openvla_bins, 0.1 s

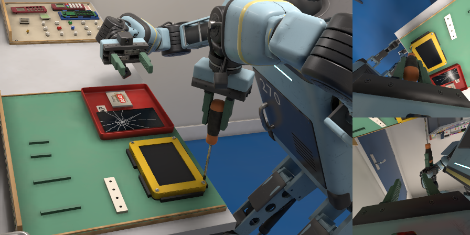R -94 -114 1120, 37 53 -77, 92 -10 37, 56. L 81 6 992, -11 85 51, -90 -30 30, 29. Base. Camera 708, 13 -85 -52

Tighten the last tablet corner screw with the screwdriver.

128 128 128 128 128 128 130 128 130 129 127 134 132 0 128 128 128
